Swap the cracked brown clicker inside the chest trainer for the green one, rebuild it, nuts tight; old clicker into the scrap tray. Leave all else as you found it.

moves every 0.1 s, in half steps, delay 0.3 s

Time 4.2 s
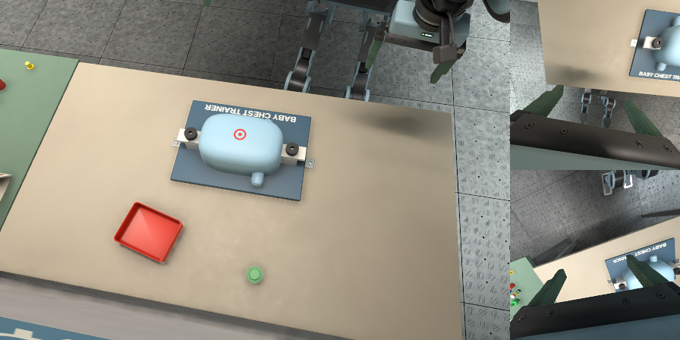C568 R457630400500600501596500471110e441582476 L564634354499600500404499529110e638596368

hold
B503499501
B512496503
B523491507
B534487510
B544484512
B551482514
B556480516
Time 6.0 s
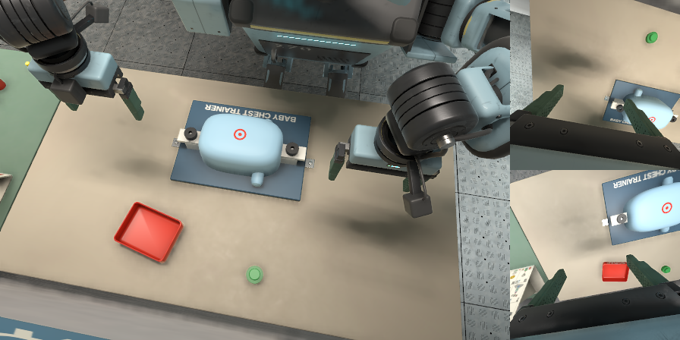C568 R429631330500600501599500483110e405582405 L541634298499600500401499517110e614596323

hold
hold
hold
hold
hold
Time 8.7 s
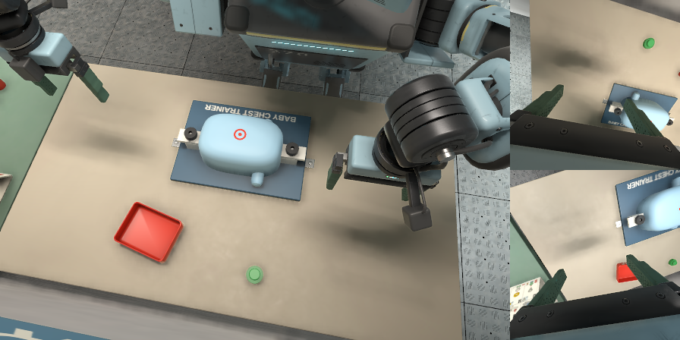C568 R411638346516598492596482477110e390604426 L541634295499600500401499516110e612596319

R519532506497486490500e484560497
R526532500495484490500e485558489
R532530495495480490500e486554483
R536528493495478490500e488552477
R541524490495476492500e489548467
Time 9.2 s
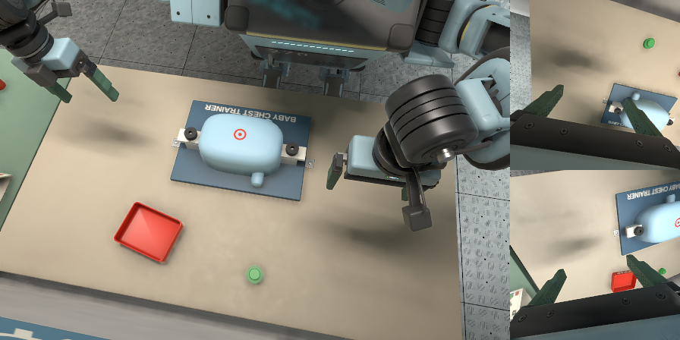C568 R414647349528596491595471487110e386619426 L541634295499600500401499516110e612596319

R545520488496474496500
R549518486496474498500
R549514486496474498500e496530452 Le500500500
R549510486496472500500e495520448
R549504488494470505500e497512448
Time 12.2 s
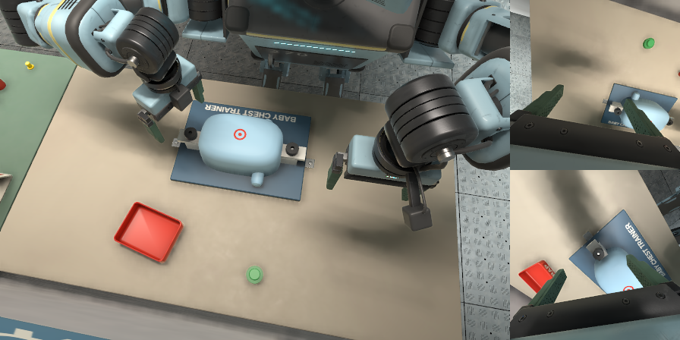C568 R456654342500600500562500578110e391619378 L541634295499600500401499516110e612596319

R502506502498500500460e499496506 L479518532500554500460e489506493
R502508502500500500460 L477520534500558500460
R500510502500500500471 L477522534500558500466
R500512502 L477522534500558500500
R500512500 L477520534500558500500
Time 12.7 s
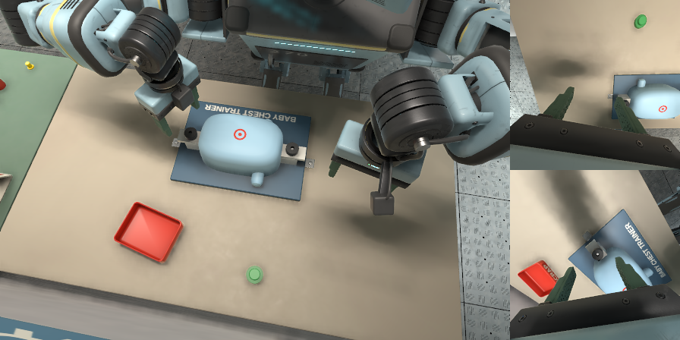C568 R456655343500600499562501578058e391619379 L536638302499600500414499551063e610599317

R500512500 L477520534502558500500e481510492
R500514500 L477520534500558500500
R500516500 L477522536500558498500
R500516500 L477522534500556500500
R498514500 L477522534500558500500
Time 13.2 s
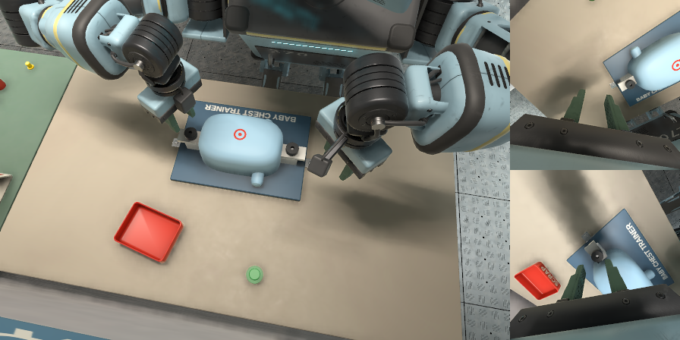C568 R457659343500600499562501578037e390621379 L530643311499600500455499589036e605603314

R500514500 L477522534500558500500e473512492
R500514500 L477520534500558500500
R500512500 L479520534500558500500
R500510500 L479522534502558500500
R500510500 L479524532502556500500
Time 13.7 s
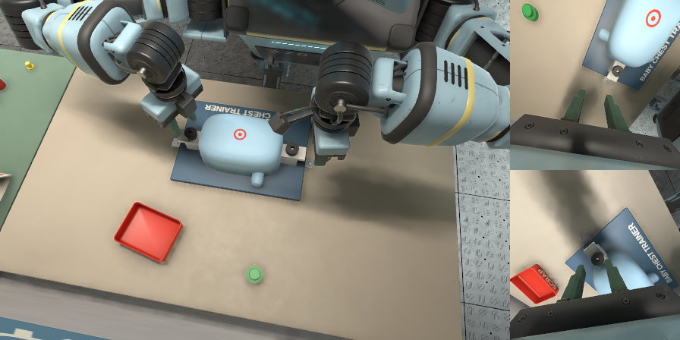C568 R456663343500600499562501578037e390622379 L523650321500600500509500600036e598607311

R500508500 L480534528500550500500e471518494
R500506500 L484546523500540500500
R500506500 L491552515500522500500
L497552506500508500500
R500502500 L498532502
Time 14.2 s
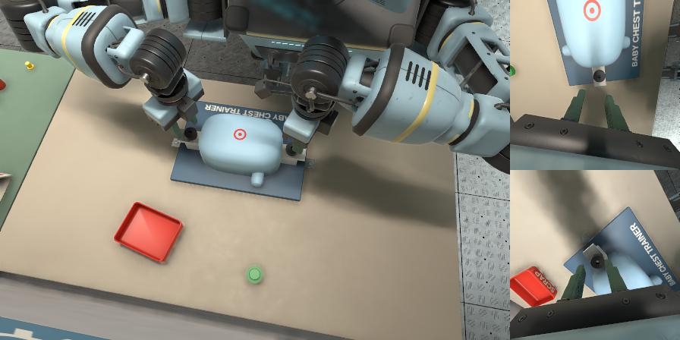C568 R456665343500600499562501578037e390624379 L517657330500600500557500582036e590613309

L500510500
R500500500 L500502500
hold
hold
hold
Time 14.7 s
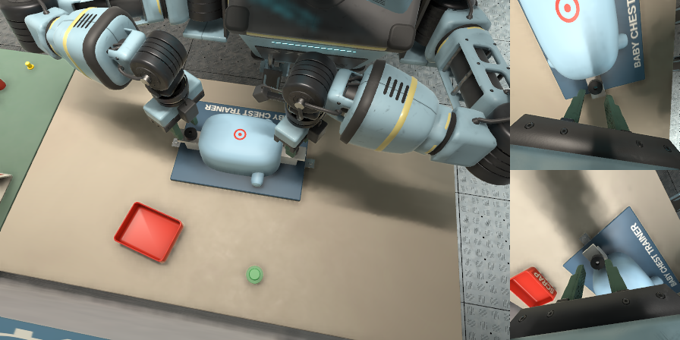C568 R456666343500600499562501578037e390624379 L517666331500600500563500578036e590618308

hold
R500514502 L498512500
R501528506 L496526500
R501530506 L496530502
R501524506 L496526502
R500514504
L500504500
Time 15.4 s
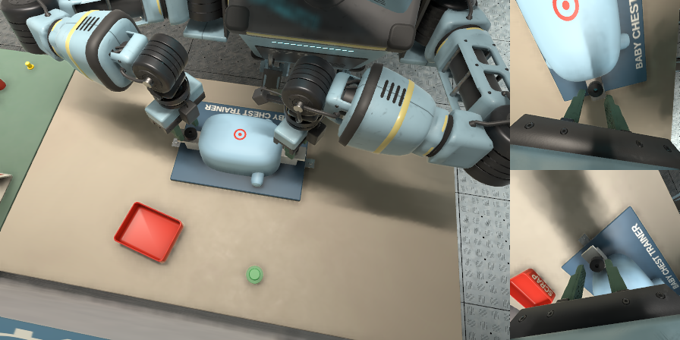C568 R457670344500600499562501578037e389626380 L516670331500600500563500578036e589620307

hold
hold
R500500498500460500482 L500500502500458500483
R500500496502416500500e500500500 L502500504500414500500e504480504
R500500496502396502500 L503500506500396500500
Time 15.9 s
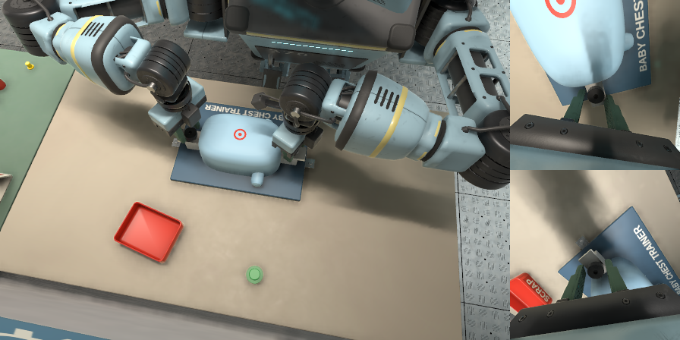C568 R457673345500600499562501578037e389627380 L516673332500600500563500578036e589621307

R499500494502392502500 L501500506498392500500
R501500494502386502500e501504494 L499500506498388500500e500478504
R501500494500388502500 L499500506498390500500
R502500496500428502500 L498500504498428500500
R502500500500474502500 L500500502498472500500
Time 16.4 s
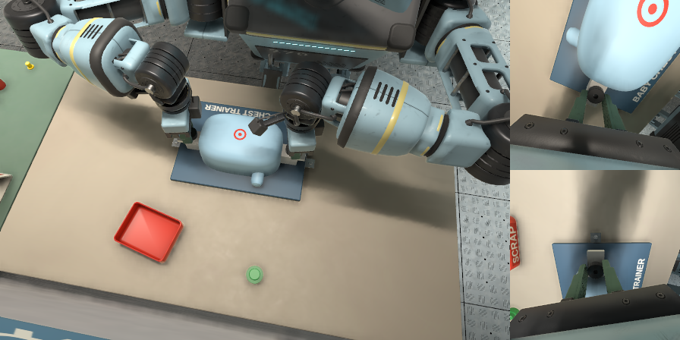C568 R456673343500600499473501596028e389628380 L516673333500600501473499596027e589616308

R500500500 L500500500
hold
R500500500500504502510 L500500500498504500510
R500500500500520502507 L500500500498522500507
R500500502500542502500 L502500498498544500500
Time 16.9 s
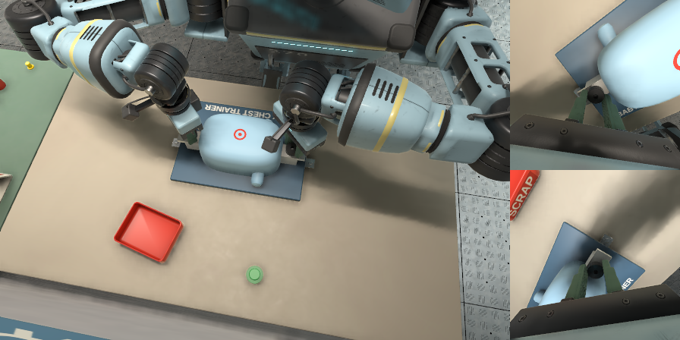C568 R457673343501600499444501583028e389628379 L516673333500600501444499583027e589615309

R498500504500572500500 L502500496500572500500e502510498
R498500504500598498500e498490504 L501500494500596498500
R499500506500608498500 L499500494500608500500
R501500506500610498500 L497500494500610500500
R503500506500610500500e500492502 L497500494500610500500e498514496
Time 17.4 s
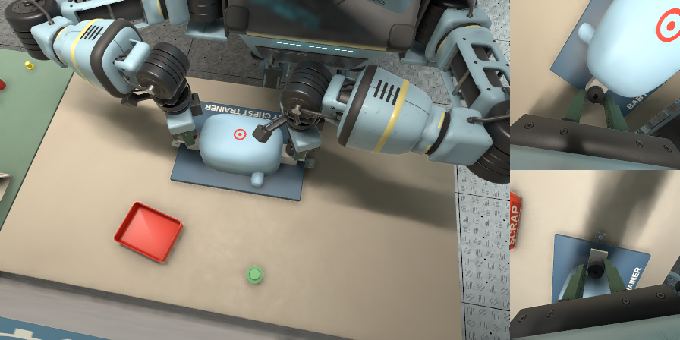C568 R456673343500600499494501600035e389627380 L516673333500600500493500600034e589617308

R504500504500612500500 L498500496500612498500
R504500504500584498500 L498500496500582500500
R500500502500536498500 L498500498500536500500
hold
hold
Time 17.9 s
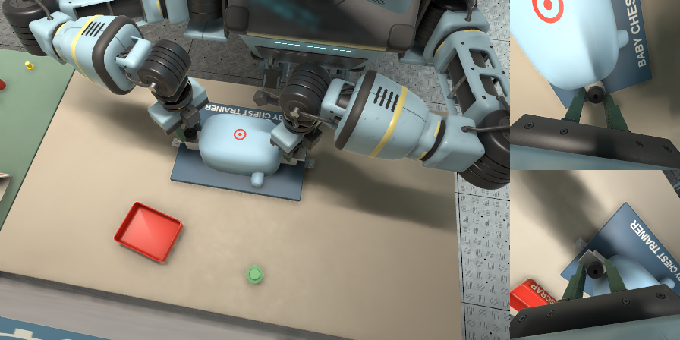C568 R457673345500600500579500562035e389626380 L515673331500600500578500562034e588622307

R500500500500496500484 L500500500500496500484
R500500498500478500500 L502500500500478500500
R500500498500454500500 L502500502500454500500
R500500496500426502500e502496498 L502500504500426500500e504486500
R498500496500402502500 L502500504498402502500
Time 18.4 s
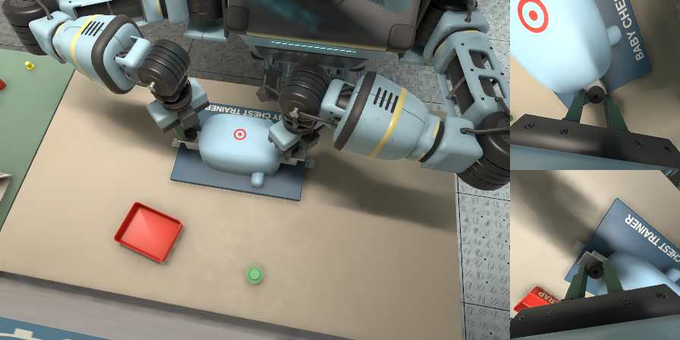C568 R457673345500600500576500565028e389626380 L516672331500600500576500565028e588622307

R499500494500390502500 L503500506498392502500e504480504
R499500494500388502500 L501500506498388500500
R501500494500388502500 L499500506498386500500e497472506
R503500494500388504500 L499500506498388500500
R504500496500422502500 L498500504498424500500
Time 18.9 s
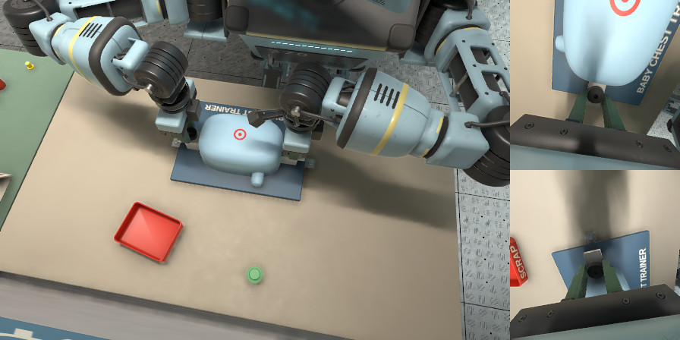C568 R456672344501600500497500600028e389628380 L516672333500600501497499600027e589618308

R502500498500468502500 L500500502498470500500
hold
L500500500
R500500500500502502510 L500500500498502500510
R500500502500518500507 L500500500498518500507
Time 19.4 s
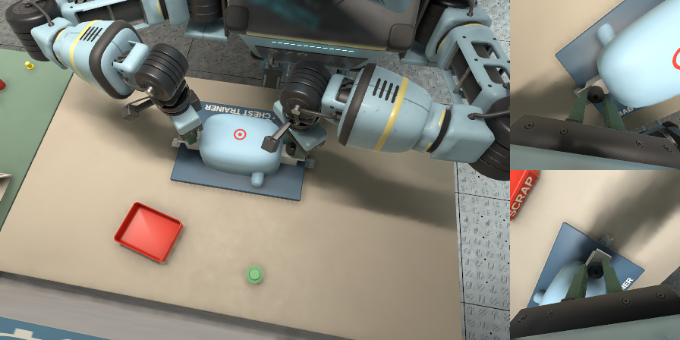C568 R456672343501600500444500583028e389629379 L516672333500600501444499583027e589614309

R500500502500540500500e502492500 L502500498498540500500
R498500504500570500500 L502500496498570500500
R499500506500596500500 L501500494500596500500e502518496
R501500506500608500500 L499500494500608498500
R500500504500612500500 L499500494500610500500
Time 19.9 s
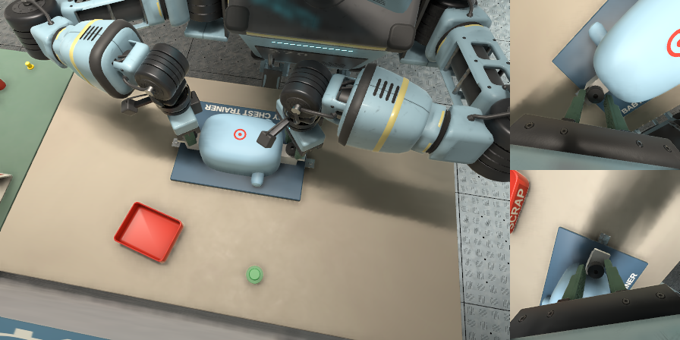C568 R456672343500600500472500596035e389628380 L516672333500600500472500596034e589616308

R500502504500612500500e498492504 L497500494500610500500e498518496
R503500506500612498500 L497500494500612500500
R504498504500584498500 L496500498500586500500
R502500502500540500500 L498500500500540500500
R500500500
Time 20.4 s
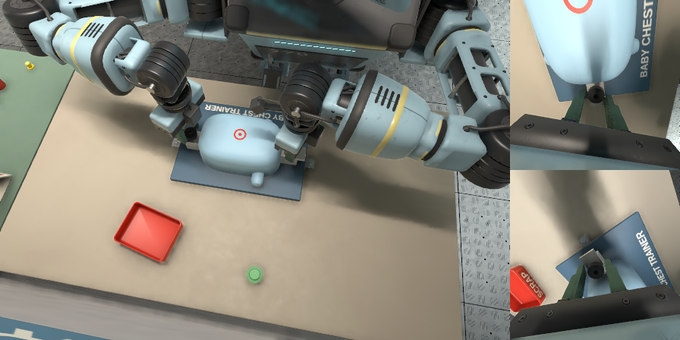C568 R457673345500600500569500572035e389626380 L516672331500600500569500572034e589622307

hold
hold
R500500498500478500484 L500500500500478500484e500486502
R498500498500452500500 L502500500500452500500
R498500498500424500500e500502502 L504500502500424500500
R498500496500402502500 L502500504498402500500
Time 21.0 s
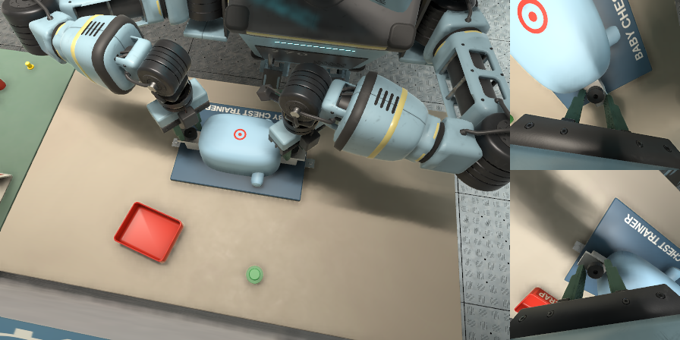C568 R457672345500600500580500560035e389626380 L515672331500600500579500561034e588622307

R498500496500390502500 L502500504498390500500
R499500494500388502500e501502494 L503500506498388500500e498482504
R499500494500388502500 L501500506498386500500
R501500494500388502500 L499500506498388500500e495474506
R502500496500424502500 L500500504498424500500
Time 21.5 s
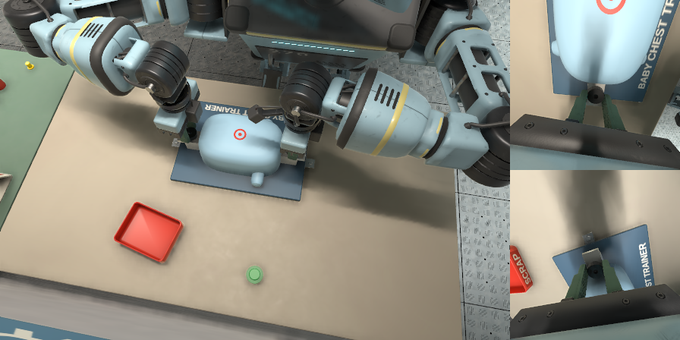C568 R456672344501600500508500600028e389627380 L516672332500600500507500600027e589618308

R500500498500470502500
L500500500498496498500
hold
R500500500500502502510 L500500500498502498510
R500500500500518502507 L502500500498518498507
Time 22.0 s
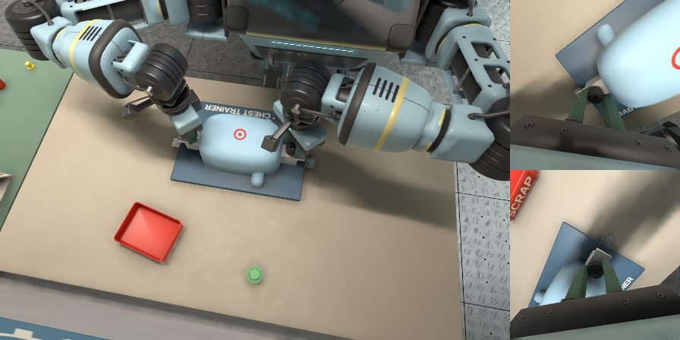C568 R457672343501600500444501583028e389629379 L516672333500600501444499583027e589615309

R498500502500540502500 L502500498500540500500
R498500504500570502500e498492502 L502500496500570500500
R498500504500596500500 L501500494500596500500
R500500504500608498500 L500500496500606500500e500512498
R501500506500612498500e499494506 L499502494500610500500
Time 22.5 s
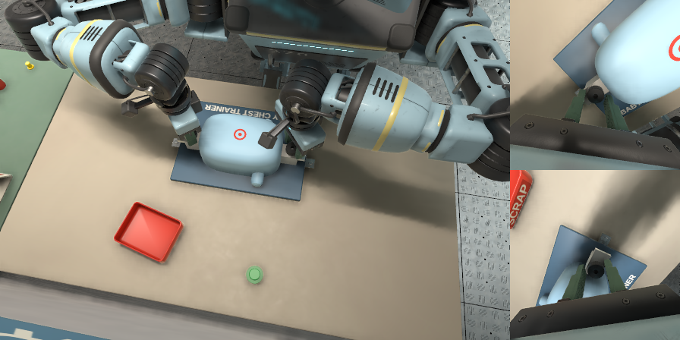C568 R456672343500600500464500593035e389628379 L516672333500600500464499593034e589616308

R503500506500610500500 L497500494500612498500
R504500504500610500500 L495500494500612500500
R502502504500586500500e500490502 L498502498500586500500
R500500502500542500500 L500500498500542500500
hold
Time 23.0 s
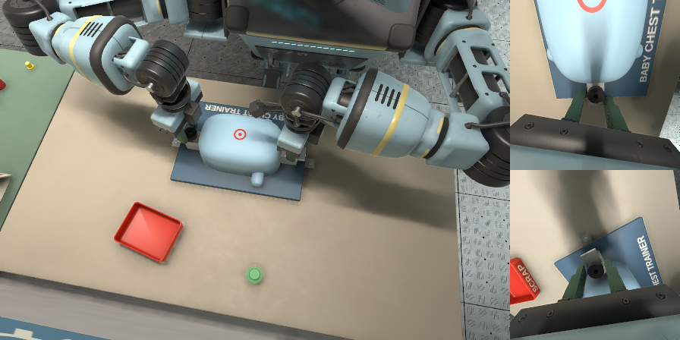C568 R457672344500600500560500580035e389627380 L516672332500600500560500580034e589621307

hold
hold
R500500498500478500484 L500500502500478500484
R498500498500452500500 L500500502500452500500
R498500498500424500500 L502500504500424500500e502486500
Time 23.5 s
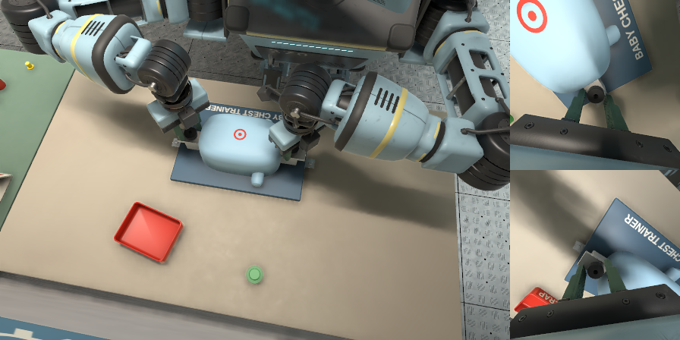C568 R457672345500600500581500559035e389625380 L515672331500600500581500559034e588622307

R498500496500402500500 L502500504498400500500
R498500496500392502500 L503500506498390500500e504476504
R499500494500388502500 L501500506498388500500
R499500494500386502500 L499500506498386500500
R501500494500388502500e501502494 L499500506498388500500e497474506
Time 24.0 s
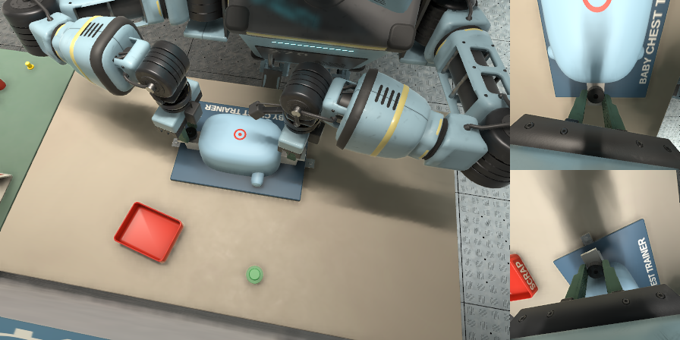C568 R456672344500600500519500598028e389627380 L516672332500600500518500598028e589619308

R502500496500422502500 L498500504498424500500
L498500502498470500500
R500500500500494502500 L500500500
hold
hold
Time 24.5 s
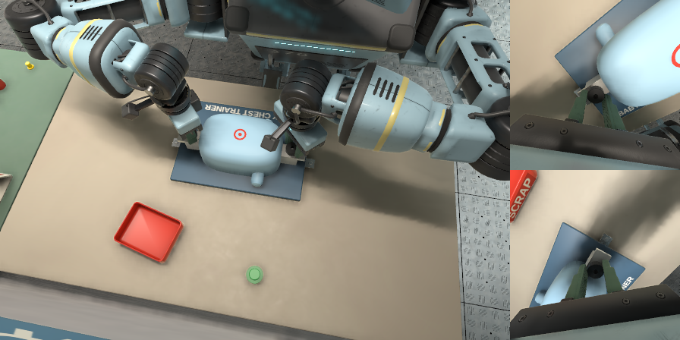C568 R457672343501600500445501583028e389628379 L516672333500600501444499583028e589614309

R498500500500522502510 L500500498498522500510
R498500502500548502506 L502500498498548500506
R498500504500578502500 L502500496498576498500
R500500504500600500500e501490506 L501500494500600498500e500518496
R501500506500608498500 L499500494502610500500
